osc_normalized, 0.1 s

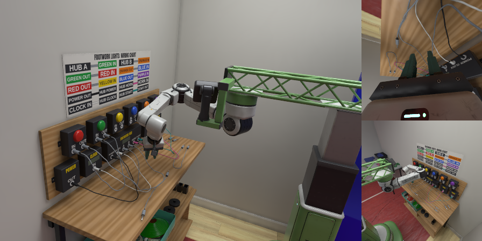R 715 117 167, 28 -32 -91, 77 64 1, 30. Base. Camera 210 1095 753, 32 -89 -33, -92 -37 9

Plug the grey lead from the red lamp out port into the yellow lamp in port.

[-0.060, -0.126, -0.094, -0.002, 0.000, -0.136, 0.36, 0.000, 0.000, 0.000]
